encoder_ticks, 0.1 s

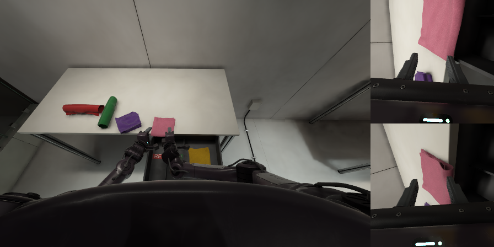R joints 25 4 -91 70 50 -45 -44, 485 96 939, 84 12 -53, -54 0 -84, 52. L joints -19 30 -23 100 10 -18 -60, 486 215 942, 84 -12 -53, -54 0 -84, 52. Torso joints 944. Base. Head 0 58. Camera 122 2 1641, 53 0 -85, 0 -100 0
2331,2095,1010,2840,2622,1532,1548,52,1835,2390,1787,3182,2166,1847,1365,52,944,0,0,2048,2048,2709

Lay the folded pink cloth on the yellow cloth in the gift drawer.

2312,2082,996,2804,2635,1554,1562,52,1824,2383,1776,3154,2182,1882,1359,52,944,0,0,2048,2048,2708
